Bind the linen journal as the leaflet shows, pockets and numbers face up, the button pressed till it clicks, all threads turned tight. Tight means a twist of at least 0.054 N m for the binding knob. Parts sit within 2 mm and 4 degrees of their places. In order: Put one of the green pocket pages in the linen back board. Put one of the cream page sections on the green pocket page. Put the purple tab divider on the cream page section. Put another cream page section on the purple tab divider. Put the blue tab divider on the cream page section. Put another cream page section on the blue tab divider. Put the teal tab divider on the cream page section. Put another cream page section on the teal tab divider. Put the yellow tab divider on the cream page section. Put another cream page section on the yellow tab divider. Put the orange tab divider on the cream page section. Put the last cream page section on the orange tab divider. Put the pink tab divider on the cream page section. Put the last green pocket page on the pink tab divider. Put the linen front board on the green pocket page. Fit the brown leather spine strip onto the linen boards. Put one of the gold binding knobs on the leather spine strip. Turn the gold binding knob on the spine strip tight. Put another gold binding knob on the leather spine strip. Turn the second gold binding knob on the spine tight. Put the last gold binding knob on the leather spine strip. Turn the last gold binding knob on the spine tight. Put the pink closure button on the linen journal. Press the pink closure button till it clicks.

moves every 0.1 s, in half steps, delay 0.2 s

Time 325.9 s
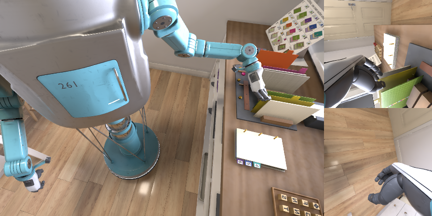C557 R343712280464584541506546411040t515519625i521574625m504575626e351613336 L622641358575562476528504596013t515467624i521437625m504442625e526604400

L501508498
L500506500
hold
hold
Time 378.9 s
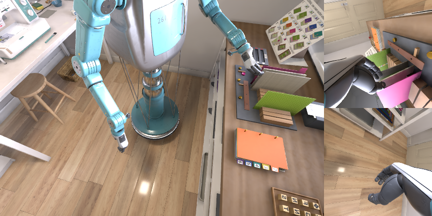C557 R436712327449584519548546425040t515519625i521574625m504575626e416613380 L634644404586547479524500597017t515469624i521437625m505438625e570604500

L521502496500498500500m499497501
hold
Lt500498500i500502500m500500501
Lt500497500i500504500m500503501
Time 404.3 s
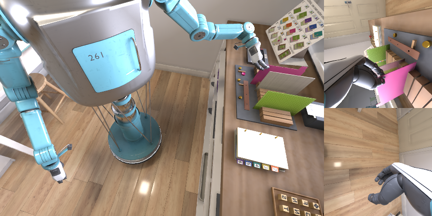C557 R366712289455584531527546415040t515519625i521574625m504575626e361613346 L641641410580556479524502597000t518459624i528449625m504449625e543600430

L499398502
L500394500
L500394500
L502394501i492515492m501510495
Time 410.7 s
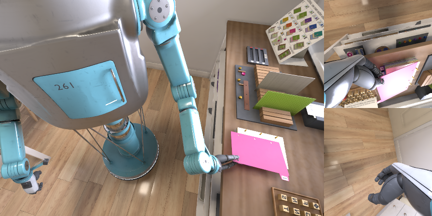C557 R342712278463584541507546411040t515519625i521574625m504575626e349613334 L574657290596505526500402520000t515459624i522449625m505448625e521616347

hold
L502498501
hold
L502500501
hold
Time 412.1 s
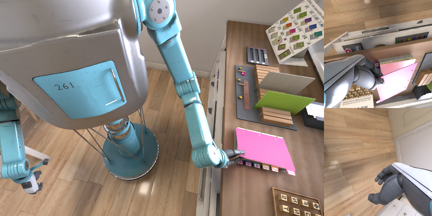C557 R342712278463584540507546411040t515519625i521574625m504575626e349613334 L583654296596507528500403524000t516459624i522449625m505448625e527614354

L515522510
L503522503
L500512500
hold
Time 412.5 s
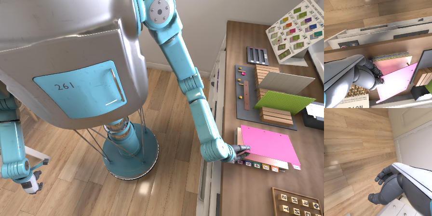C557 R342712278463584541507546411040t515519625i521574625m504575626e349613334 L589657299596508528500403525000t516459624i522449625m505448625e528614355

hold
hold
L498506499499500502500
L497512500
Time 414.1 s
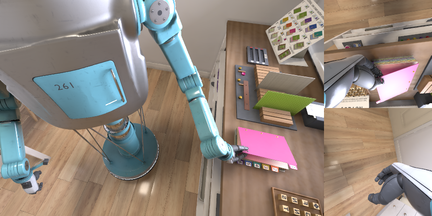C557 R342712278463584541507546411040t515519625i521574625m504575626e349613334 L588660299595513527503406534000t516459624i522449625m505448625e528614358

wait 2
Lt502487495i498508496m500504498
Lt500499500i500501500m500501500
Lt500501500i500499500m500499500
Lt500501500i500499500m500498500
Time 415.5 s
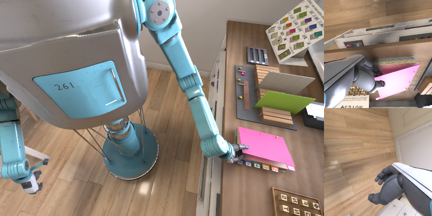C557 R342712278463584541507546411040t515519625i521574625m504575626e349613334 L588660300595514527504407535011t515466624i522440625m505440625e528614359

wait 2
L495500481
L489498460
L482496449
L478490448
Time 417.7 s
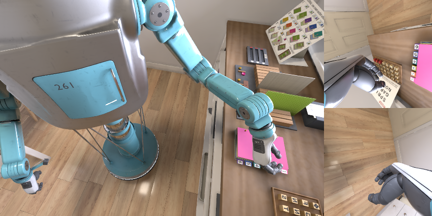C557 R342712278463584541507546411040t515519625i521574625m504575626e349613334 L595626281582554482540467585012t515467624i521440625m504440625e537608369

L508486499489502504500
hold
hold
hold
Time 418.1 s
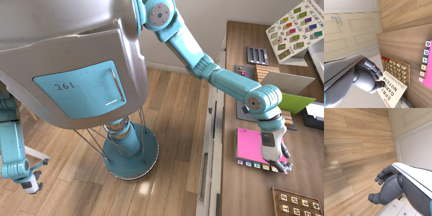C557 R342712278463584541507546411040t515519625i521574625m504575626e349613334 L597622280580555476543476587012t515467624i521440625m504440625e538607371

hold
hold
L500502500
hold
L500502500
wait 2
B499501501
B493506508
B483515520
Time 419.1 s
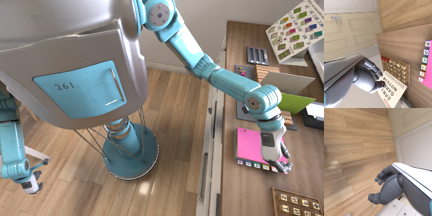C557 R342712278463584541507546411040t515519625i521574625m504575626e349613334 L597623280580555476543476587012t515467624i521440625m504440625e538607371

B473524533
B464531544
B459535549
B458535550
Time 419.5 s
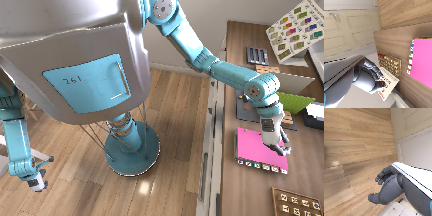C557 R349712281461584539512546412040t515519625i521574625m504575626e354613338 L604623298581555481538476589012t515467624i521440625m504440625e540607386

B461532546
B468526538
B479518527
B490509513
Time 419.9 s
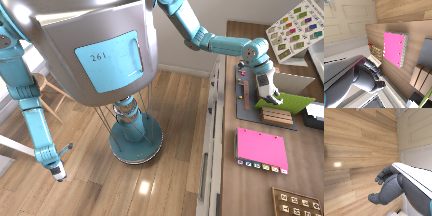C557 R368711292455584532526546415040t515519625i521574625m504575626e364613349 L618623348583555493524476594012t515467624i521440625m504440625e541607424

hold
hold
hold
hold
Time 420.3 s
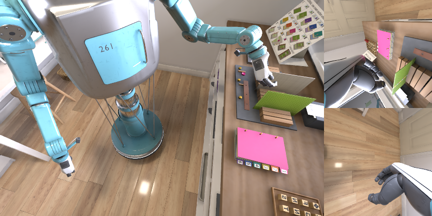C557 R374712297454584529530546416040t515519625i521574625m504575626e367613353 L621623365584555497519476595012t515467624i521440625m504440625e539607437

hold
hold
L510510500493502502500
L521522499485504503500
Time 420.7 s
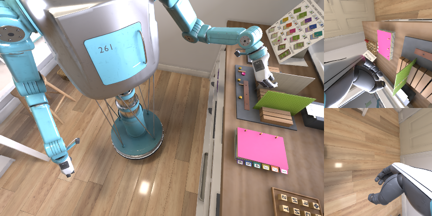C557 R374712296454584530530546416040t515519625i521574625m504575626e367613352 L620623364584555497519476595012t515467624i521440625m504440625e539607437

L531532500476504504500
L534536499472504506500
L531532500476504504500
L521524499483504502500
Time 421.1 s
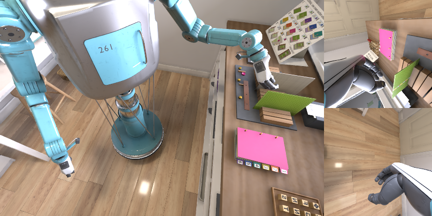C557 R374712296454584530530546416040t515519625i521574625m504575626e367613353 L624627364582556490521486597012t515467624i521440625m504440625e540607437

L510514500490502502500
hold
hold
hold
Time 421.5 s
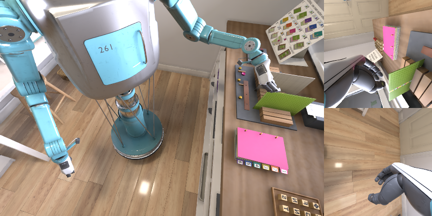C557 R374712296454584530530546416040t515519625i521574625m504575626e367613353 L629632364580556480524500597012t515467624i521440625m504440625e541606438

hold
L500500497
hold
hold
hold
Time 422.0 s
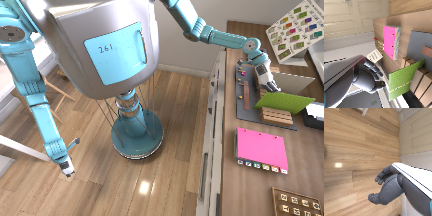C557 R374712296454584530530546416040t515519625i521574625m504575626e367613353 L629632363580556480524500597012t515467624i521440625m504440625e541606437

L502520501
L503538503
L502540501
L500534500
L500528500
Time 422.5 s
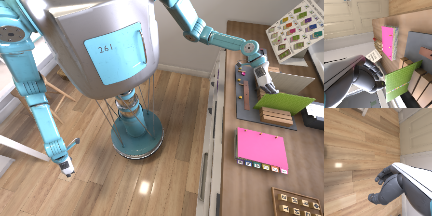C557 R374712296454584530530546416040t515519625i521574625m504575626e367613353 L630638364580556480524500597012t515467624i521440625m504440625e540606436

L500524500
L500514500
hold
hold
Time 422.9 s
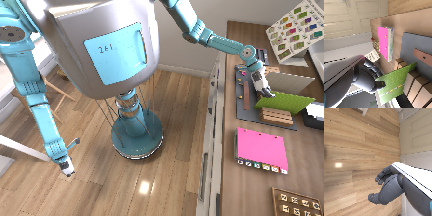C557 R374712296454584530530546416040t515519625i521574625m504575626e367613353 L630643363580556480524500597012t515467624i521440625m504440625e540607435

Lt500498500i500501500m500503500
Lt500496500i500503500m500505500
hold
Lt500496500i500504500m500505500
Lt500496500i500504500m500505500
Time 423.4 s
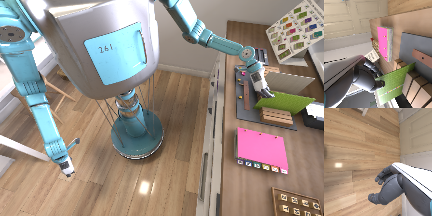C557 R374712296454584530530546416040t515519625i521574625m504575626e367613353 L630644364580556480524500597006t515464624i521442625m504444625e540607435

Li500504500
Lt499500500i500504500m500501500
Lm500501500
Lt501490497i499504498m501504498
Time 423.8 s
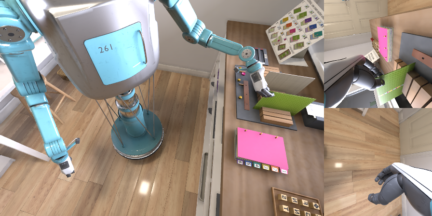C557 R374712296454584530530546416040t515519625i521574625m504575626e367613353 L630644364580556480524500597000t515462625i521447625m504447626e540607435

Lt502480492i499509495m501507496
Lt503474488i498513493m501509495
L500496500t503476489
L500478500m500510495
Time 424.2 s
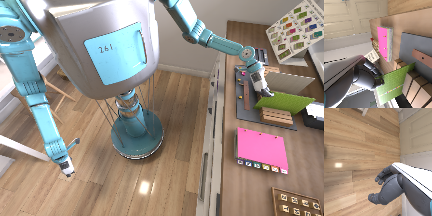C557 R374712296454584530530546416040t515519625i521574625m504575626e367613353 L630644364580556480524500597000t515459624i521448624m504448625e540607435

L500456500i501514494e502496507
L502428501e507490511
L500406500e516484515
L500394500e521478515
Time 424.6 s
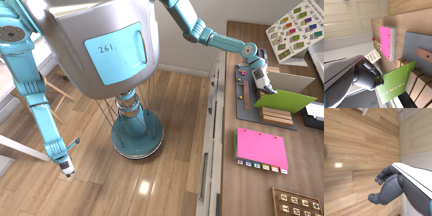C557 R374712296454584530530546416040t515519625i521574625m504575626e367613353 L630637364580556480524500597000t515459624i519448624m502448625e540607436

L500390500e525476513
L500388500e531472510
L498394499e535468505
L489416494507500498500e530470501
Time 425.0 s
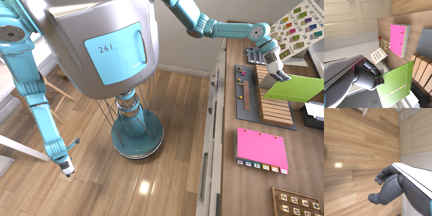C557 R374712296454584530530546416040t515519625i521574625m504575626e367613353 L630614364580556480524500597000t516459624i521448625m502449625e545602439

L477446487515498497500
L462492480525496495500
L453532475533496494500
L450550472536494493500t501477490m502508496
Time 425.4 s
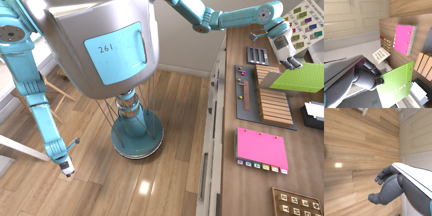C557 R374712296454584530530546416040t515519625i521574625m504575626e367613353 L625599361582556488522489597000t516459624i521448625m502449625e551596439

L450552472536494493500
L449552474536494493500
L451554475536494493500e495520455
L451554475536494493500
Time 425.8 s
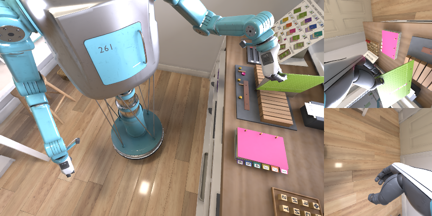C557 R374712296454584530530546416040t515519625i521574625m504575626e367613353 L614610356585553507517461591000t516459624i521448625m503449625e552598434

L451554475539494493500
L451554475539494493500
L452554474536494493500
L452554474536494493500
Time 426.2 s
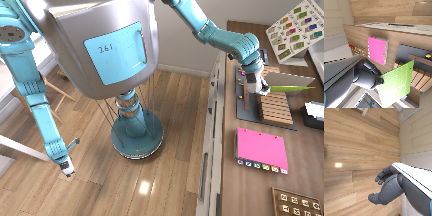C557 R374712296454584530530546416040t515519625i521574625m504575626e367613353 L604622352587544525510437577000t516459624i521448625m503449625e550602422

L451556475536494493500
L451556475536494493500
L452552476535494495500
L460542480529494496500
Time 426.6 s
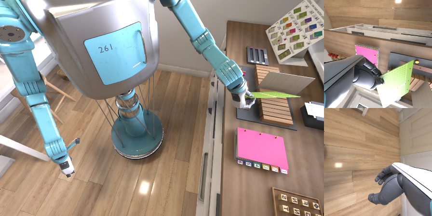C557 R374712296454584530530546416040t515519625i521574625m504575626e367613353 L593633347587530539503418557000t516459624i521448625m503449625e546606408

L471532484521496496500
L485518493511498499500
hold
L500500500
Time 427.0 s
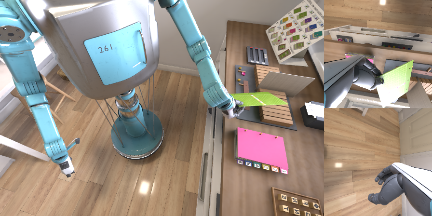C557 R374712296454584530530546416040t515519625i521574625m504575626e367613353 L587640344586521546499410543000t516459624i521448625m503449625e542608400

hold
B501499499
B507494491
Lt500478490m502509495 B517485477
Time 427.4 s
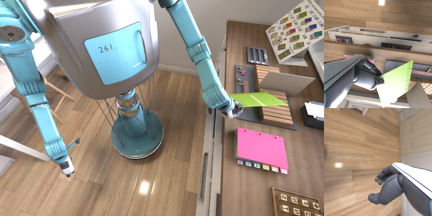C557 R374712296454584530530546416040t515519625i521574625m504575626e367613353 L586640344586521546499409542000t516459624i521448625m503449625e541608399

B527474462
L498500493501500498500 B535466451
B539463445
B538463446
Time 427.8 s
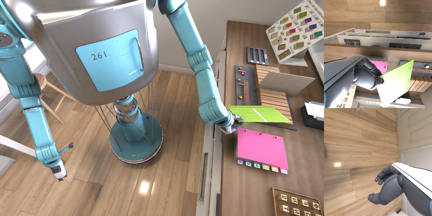C557 R364711291457584533522546414040t515519625i521574625m504575626e363613349 L580640320590521538503409542000t516459624i521448625m505449625e540608383

B534467452
B526475463
B516485477
hold
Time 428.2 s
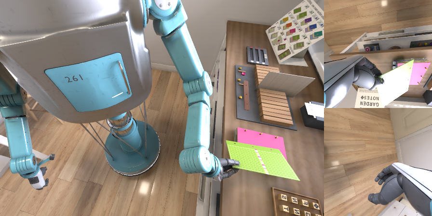C557 R343712281463584541508546412040t515519625i521574625m504575626e351613338 L561640273595520523509409541000t516459624i521448625m505449625e532608338

hold
hold
hold
hold
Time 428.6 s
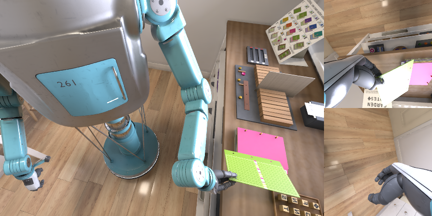C557 R342711282464584541506546411040t515519625i521574625m504575626e350613338 L560640271596520521510409541000t516459624i521448625m505449625e531608336

hold
hold
L510512516506500499500
L522526533514500499500
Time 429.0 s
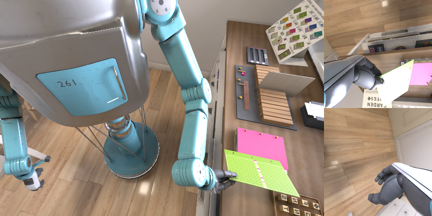C557 R342712282464584541506546411040t515519625i521574625m504575626e350613338 L560640270596520521510409541000t516459624i521448625m505449625e531608336

L534540551520500498500
L540548561524500499500
L545550565527500499500
L543548564524500499500
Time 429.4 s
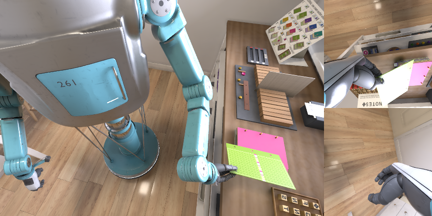C557 R342712281464584541506546411040t515519625i521574625m504575626e350613338 L565646278596517523509405531000t516459624i521448625m505449625e533608339

L536538550520500498500
L529524534514498499500
L515512517
L505504507503500500500
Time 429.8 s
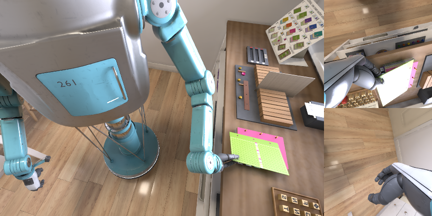C557 R342712281464584541506546411040t515519625i521574625m504575626e350613338 L574655291596512526508401514000t516459624i521448625m505449625e536608346

hold
hold
hold
hold
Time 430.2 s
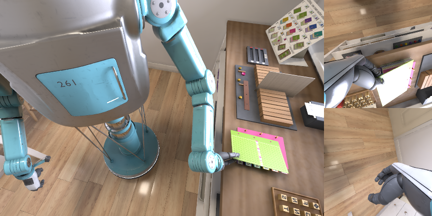C557 R342712281464584541506546411040t515519625i521574625m504575626e350613338 L575656292596511527508401512000t516459624i521448625m505449625e536608347

Lt501478490i499513494m499510494
L502498501
hold
Lm502507496
hold
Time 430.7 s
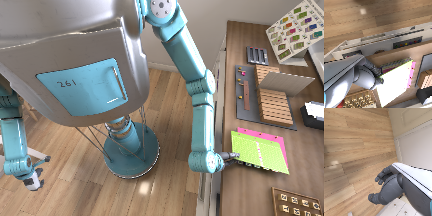C557 R342712281464584541506546411040t515519625i521574625m504575626e350613338 L575656292596511527508401512000t516459624i521448625m503449625e537608347

hold
L515496507503496500500t500478490m500509495
L533490514506494499500
L544486518507492498500
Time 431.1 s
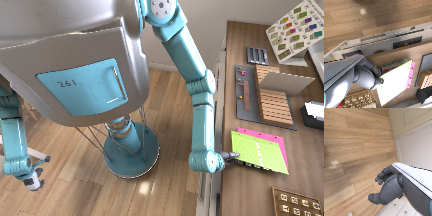C557 R342712281464584541506546411040t515519625i521574625m504575626e350613338 L576656292596511527508401512000t516459624i521448625m505449625e537608347

L548488521507492498500
L545496521m502507496
L537508518501498498500
L521518512
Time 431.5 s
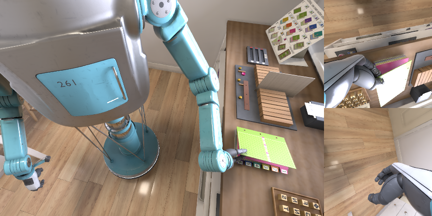C557 R342712281464584541506546411040t515519625i521574625m504575626e350613338 L585653297594509533507401508000t515459624i520448625m503449625e541605347

L507524504m501509496
L500516500
hold
L500500500
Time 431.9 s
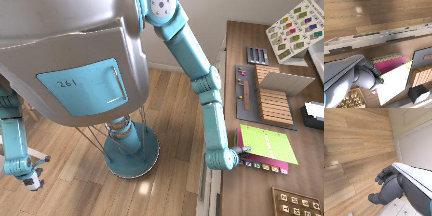C557 R342712281464584541506546411040t515519625i521574625m504575626e350613338 L589657299594508533506400507000t515459624i521448625m504448625e541605348

hold
hold
L500502500498502499500
L499506502497504497500
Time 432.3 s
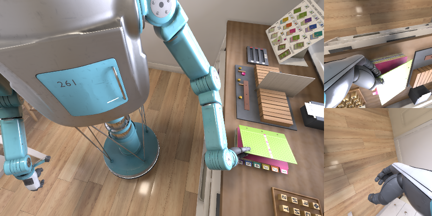C557 R342712281464584541506546411040t515519625i521574625m504575626e350613338 L589657299594508533506400508000t515459624i521448625m505449625e540605347

L499508502495504496500
L499508502495504496500
L500506503497504497500
L502504501496502499500
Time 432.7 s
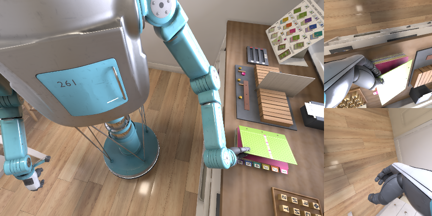C557 R342712281464584541506546411040t515519625i521574625m504575626e350613338 L589659299595507531504401510000t515459624i521448625m505449625e540606349

L500504500494500501500
L500504500494500501500
L500502503496500502500
L500498503496500502500
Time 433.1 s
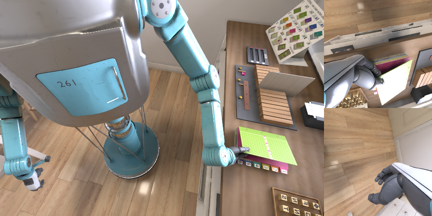C557 R342712281464584541506546411040t515519625i521574625m504575626e350613338 L589660299595508529504401513000t515459624i521448625m505449625e540606350

L500498500494500501500
L500498500494500501500
L500498500496500502500
L499498502496500502500
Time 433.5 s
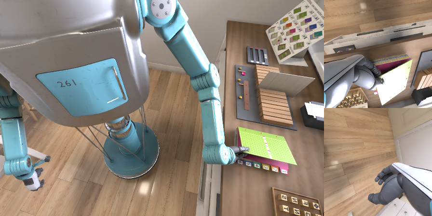C557 R342712281464584541506546411040t515519625i521574625m504575626e350613338 L589660299595510529505402517000t515459624i521448625m505449625e541606352

L500498503494500501500
L502498504494500501500
hold
hold
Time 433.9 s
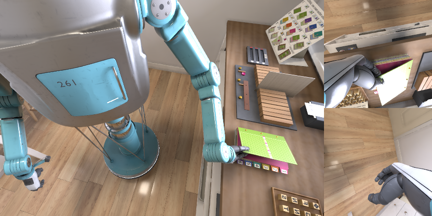C557 R342712281464584541506546411040t515519625i521574625m504575626e350613338 L589659300595512528506402521000t515459624i521448625m505449625e542606355

Lm500510494
hold
Lt500483493i500510496m500507496
Lt500494498i500503499m501502499
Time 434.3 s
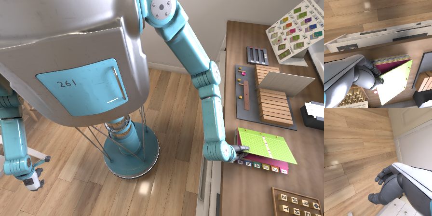C557 R342712281464584541506546411040t515519625i521574625m504575626e350613338 L589659300595513528506403522000t515459624i521448625m504449625e542606355

Lt500501500i500499500m501499500
Lt500501500i499499500m500499500
Lt500501500i500498500m500498500
Lt500502500i500498500m500497500
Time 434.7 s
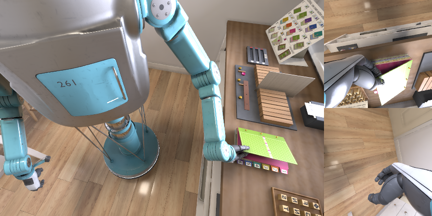C557 R342712281464584541506546411040t515519625i521574625m504575626e350613338 L589659300595512528506403522000t516461624i521446625m504448625e542606355

Lt500505500i500495500m501493500
Li500494500
hold
Lm500498500
hold
